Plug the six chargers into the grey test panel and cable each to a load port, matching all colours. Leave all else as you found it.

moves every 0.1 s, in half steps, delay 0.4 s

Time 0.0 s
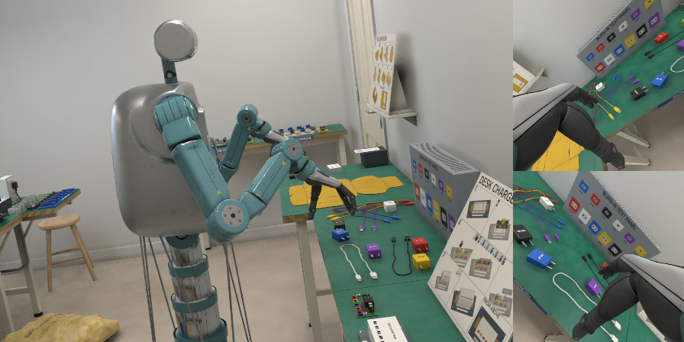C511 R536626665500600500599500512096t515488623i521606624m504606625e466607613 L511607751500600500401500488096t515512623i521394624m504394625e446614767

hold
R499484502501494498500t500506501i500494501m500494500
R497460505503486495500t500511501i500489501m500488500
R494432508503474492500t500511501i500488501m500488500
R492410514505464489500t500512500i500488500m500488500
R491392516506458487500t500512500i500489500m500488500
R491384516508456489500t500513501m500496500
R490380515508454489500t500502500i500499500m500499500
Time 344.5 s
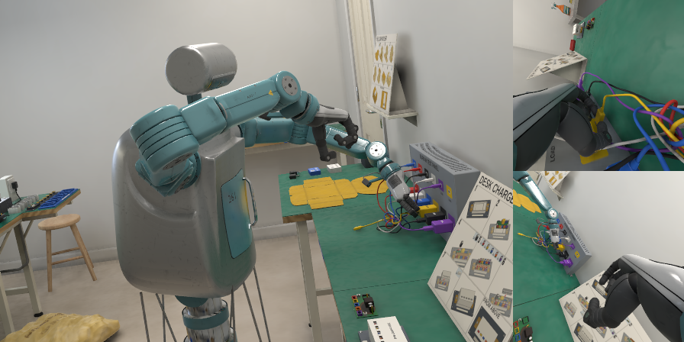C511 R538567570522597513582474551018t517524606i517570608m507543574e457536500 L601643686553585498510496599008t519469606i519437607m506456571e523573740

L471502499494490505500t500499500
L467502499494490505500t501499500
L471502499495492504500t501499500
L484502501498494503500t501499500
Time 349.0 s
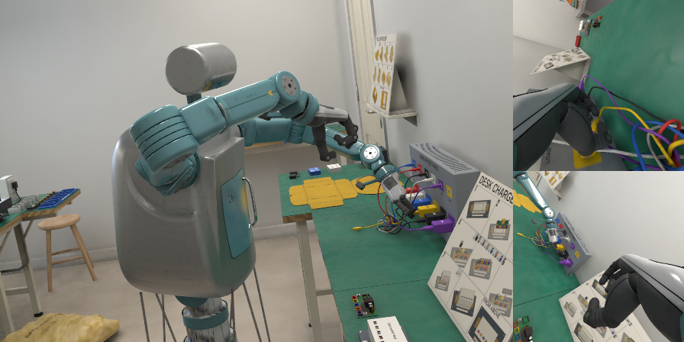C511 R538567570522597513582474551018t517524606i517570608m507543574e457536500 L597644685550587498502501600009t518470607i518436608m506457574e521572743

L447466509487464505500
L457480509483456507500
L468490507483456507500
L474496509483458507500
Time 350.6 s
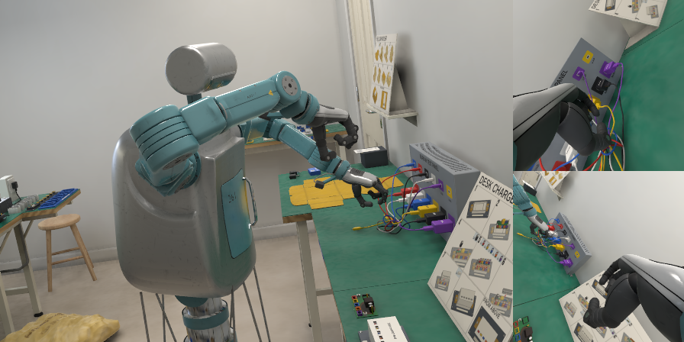C511 R538567570522597513582474551018t517524606i517570608m507543574e457536500 L572635694532595507415525547007t518469606i518437608m506457574e498566757

L483514535480442508500
L482514536479444509500
L482514536480444508500
L483512535480444508500
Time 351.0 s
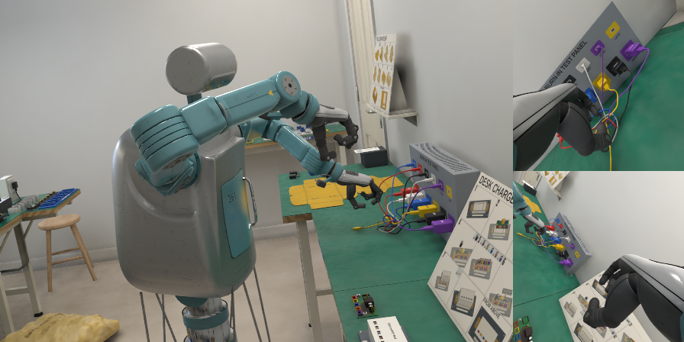C511 R538567570522597513582474551018t517524606i517570608m507543574e457536500 L568637700524597503403523505007t518469606i518437608m506457574e497567758

L484516533480446508500
L486518534481448509500
L491534530485456507500
L500550524488466504500
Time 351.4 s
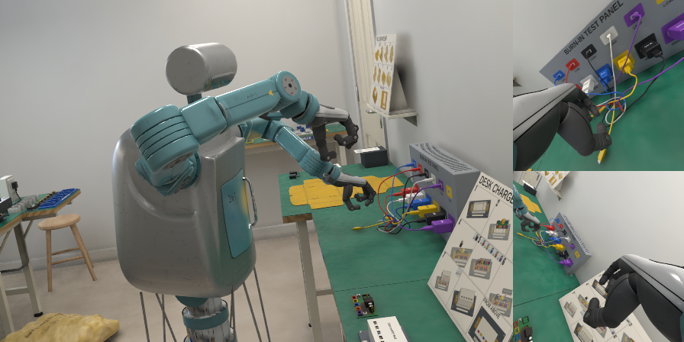C511 R538567570522597513582474551018t517524606i517570608m507543574e457536500 L564639708518598497409515462007t518469606i518437608m506457574e497567758

L507558517493480503500
L510552510
L508534503
hold
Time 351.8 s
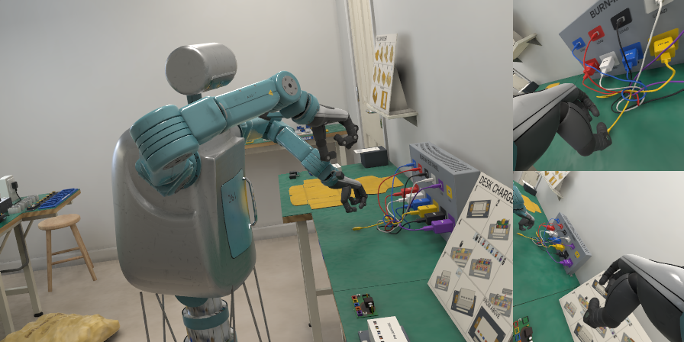C511 R538567570522597513582474551018t517524606i517570608m507543574e457536500 L561644714515598489429503430007t518469606i518437608m506457574e498568757

hold
hold
L502512501500500503500
L502522501502500504500
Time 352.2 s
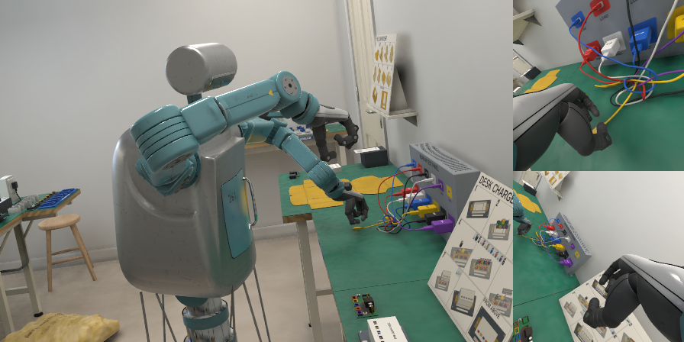C511 R538567570522597513582474551018t517524606i517570608m507543574e457536500 L563654717515598487435500424007t518469606i518437608m506457574e502572755

L502528501502500504500
L502524501503500502500
L500516500
hold
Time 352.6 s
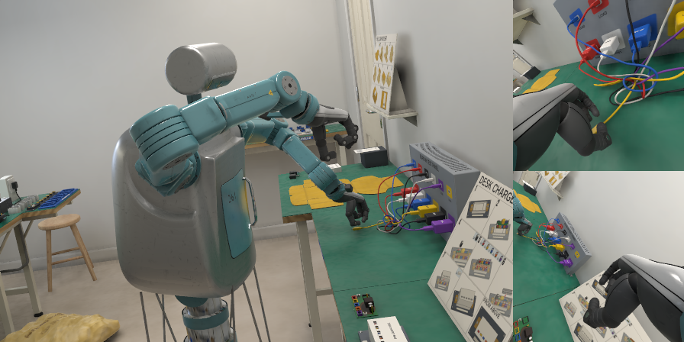C511 R538567570522597513582474551018t517524606i517570608m507543574e457536500 L563656717514598488435500424007t518469606i518437608m506457574e502572755

hold
hold
Lt500497500i501505500
L500502500
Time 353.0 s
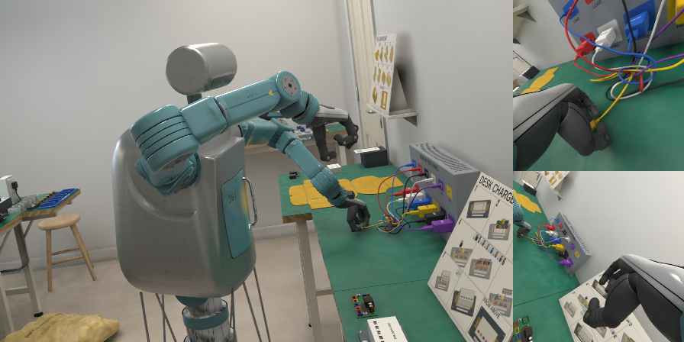C511 R538567570522597513582474551018t517524606i517570608m507543574e457536500 L563660717512599489435500424007t518469606i518437608m506457574e504575753

L500500500t500497500i501505500
Lt500497500i501505500
Li501505500
Lt500498500i500505500
Lt500498500i500505499
Lt500497500
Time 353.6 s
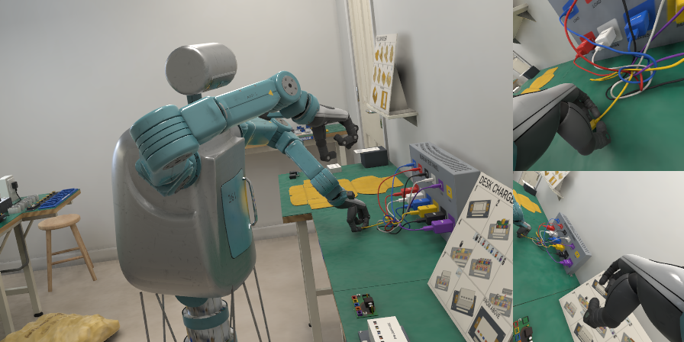C511 R538567570522597513582474551018t517524606i517570608m507543574e457536500 L563660717512599489435500424002t518466606i519441608m506457574e504575753

Lt500499499
Lt500496497i501505497m500500498
Lt501493496i502508495m500500497
L500496500m500500497
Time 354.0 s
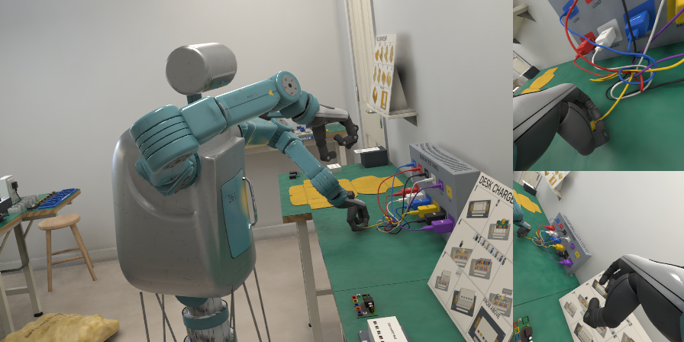C511 R538567570522597513582474551018t517524606i517570608m507543574e457536500 L563660717512599489435500424000t518464607i519446609m506457574e504575753

L500484500m500500497
L500470500i500507496m500500497
L500464500m500500497
L503468500m500500497
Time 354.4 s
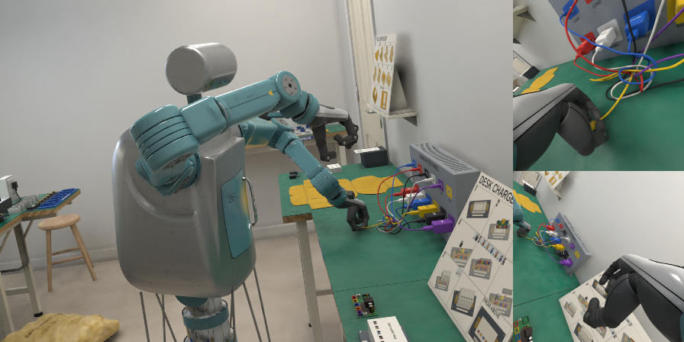C511 R538567570522597513582474551018t517524606i517570608m507543574e457536500 L563660717512599489435500424000t518463606i520448608m506457572e504575753

L503480500
Lt500495498i497504498m500500497
Lt500497499i496502499m500500497
Li497503498m500499498
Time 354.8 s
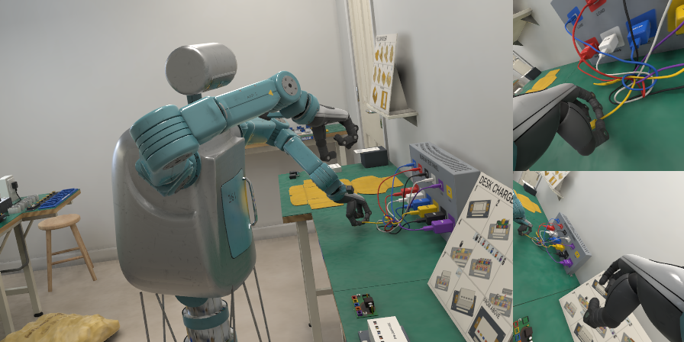C511 R538567570522597513582474551018t517524606i517570608m507543574e457536500 L563655717512599489435500424000t518463606i523449608m506457569e503573755

hold
L498500499t501496498i501505497
L500488493501510498500t501493497i501507496
L502474487501524498500t502492496i502508495
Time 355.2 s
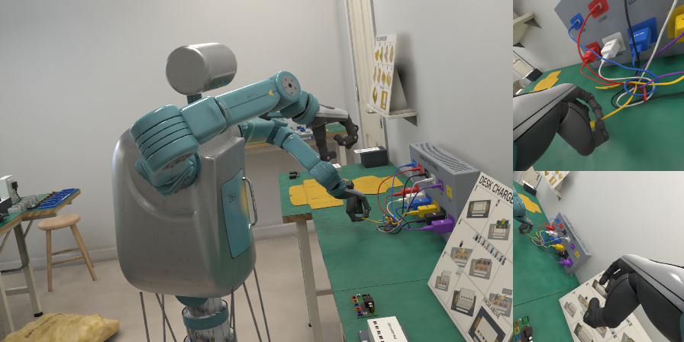C511 R538567570522597513582474551018t517524606i517570608m507543574e457536500 L563653717512599489435500424000t517463606i521449608m506457565e502572755

L505458479502540497500m500499499
L508448471503550495500t502491496
L510448465503556495500i502508495
L511454464502560494500
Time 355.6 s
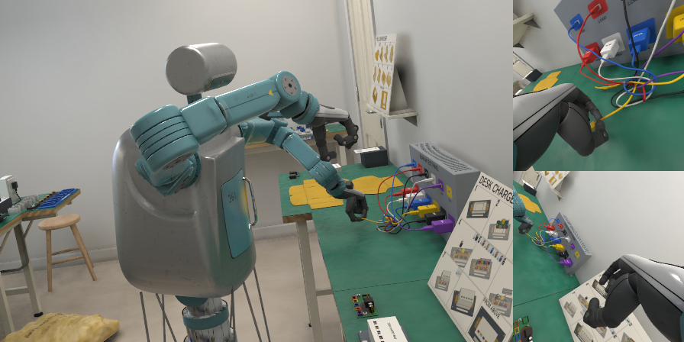C511 R538567570522597513582474551018t517524606i517570608m507543574e457536500 L563652716512599489433500426000t517463606i519449608m506456564e502571755

L512462462503560492500t502491495i502509494
L514468463505560493500t502490495i502510494
L513474460503560495500
L516476460503560495500t502489494i502510493
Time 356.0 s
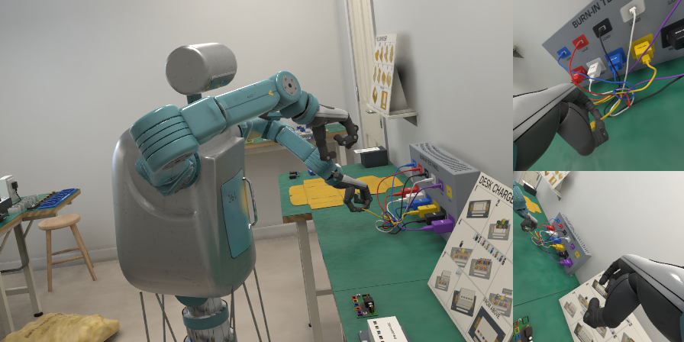C511 R538567570522597513582474551018t517524606i517570608m507543574e457536500 L564642711511599488412504452000t517463606i519449608m506455563e496566758

L516478460503560495500
L516478460503560492500i502511493
L516478457503560492500t502489494
L516480453505558493500t502488494
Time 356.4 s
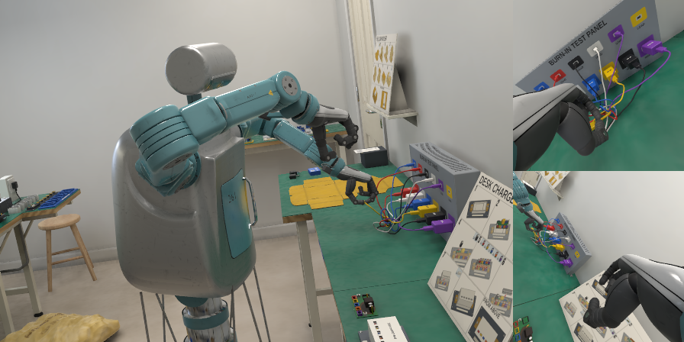C511 R538567570522597513582474551018t517524606i517570608m507543574e457536500 L567635702510599486401509494000t517463606i519449608m506455563e493563759

L520480448503558495500i502511492
L521480442503556495500
L524478431503552495500t502487493i502512491e560516471
L524480424503548495500t503486492i503514490e568516462
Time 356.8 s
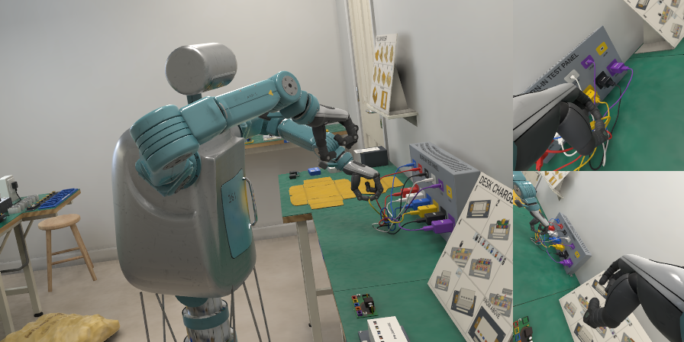C511 R538567570522597513582474551018t517524606i517570608m507543574e457536500 L570631694507599485408513537000t517462606i519449608m506455563e495564759

L526482421503540495500e570516456
L528486422502532497500t503486492
L527486424502528497500t503488494i503511492
L527486424501526498500t502491496i502509494m500500501
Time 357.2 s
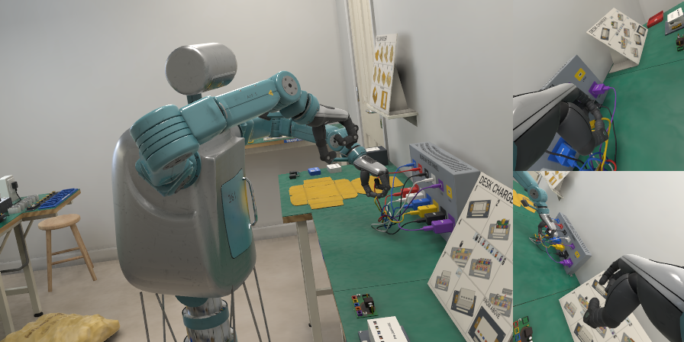C511 R538567570522597513582474551018t517524606i517570608m507543574e457536500 L575626681505599485430514570000t517462606i520449608m506455563e505568754

L526486421501526498500t502494497i502507495m500501502
L528486422502526497500t502496498i501504497m500501503
L529488425502526497500m500501504
L531488429502524497500
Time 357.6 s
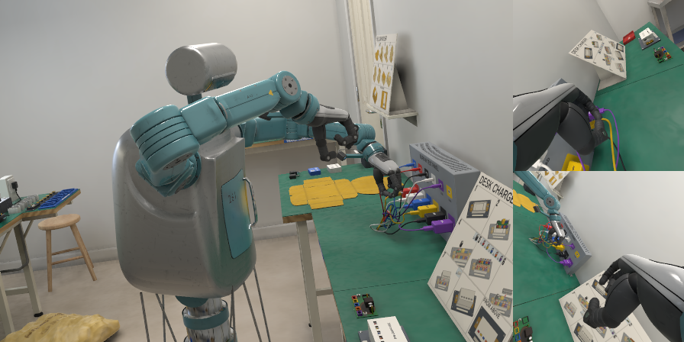C511 R538567570522597513582474551018t517524606i517570608m507543574e457536500 L580623665504599486451514586000t516462606i519450608m506455563e519571744

L542492451500520497500m500500503
L551498482500514497500m500500502e531498446
L555504509501508498500m500500502
L551504521
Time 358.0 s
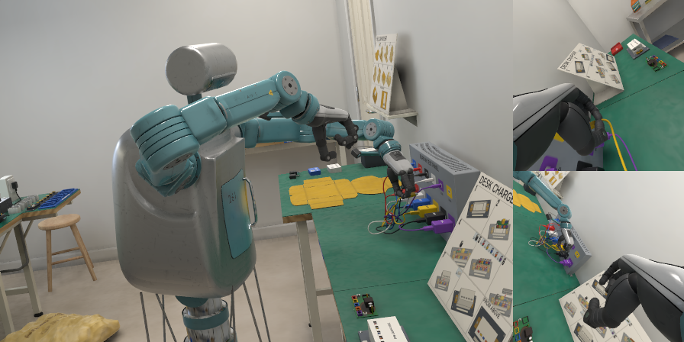C511 R538567570522597513582474551018t517524606i517570608m507543574e457536500 L586620649503599486468514594000t516462606i519449608m506456566e531574731

L545506517
L540504509
L525504503
hold
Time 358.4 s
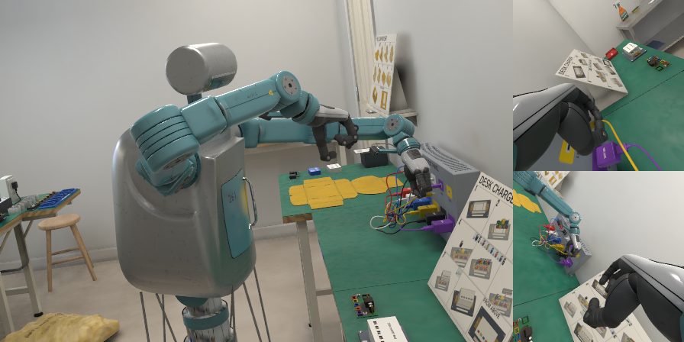C511 R538567570522597513582474551018t517524606i517570608m507543574e457536500 L596619643502599487480514597000t516462606i519449608m506456569e538574719

hold
L502498501497498500500
L502498501494498501500
L502500501494500501500
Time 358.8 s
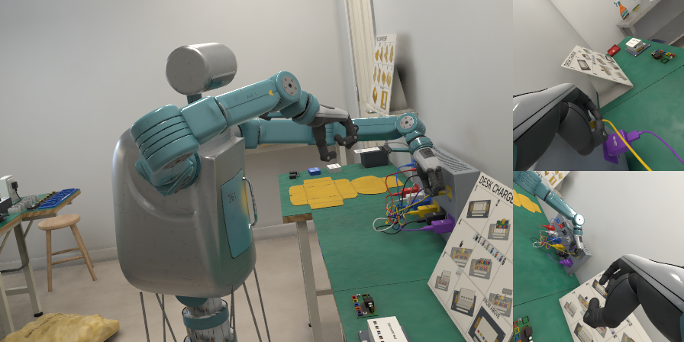C511 R538567570522597513582474550018t517524606i517570608m507543574e457536500 L604620646502599487480513597000t516462606i519449608m507456570e540575712

L500500500494500501500
L500500500494500501500
L500500500494498501500
L500500500494498501500
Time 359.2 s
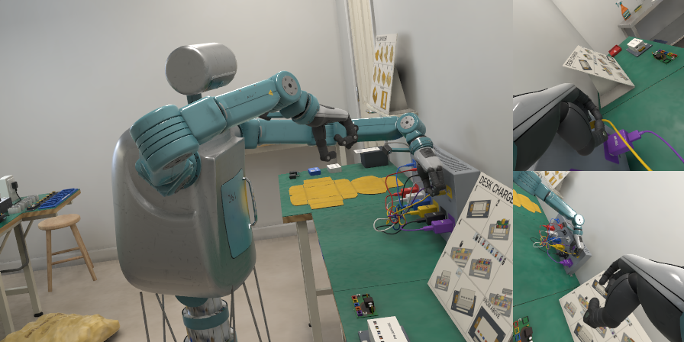C511 R538567570522597513582474551018t517524606i517570608m507543574e457536500 L604620646502599485479515597000t516462606i519449608m507456570e540575713

L500500500494500501500
L500500500494500501500
L500500500493500503500
L499498502493500503500
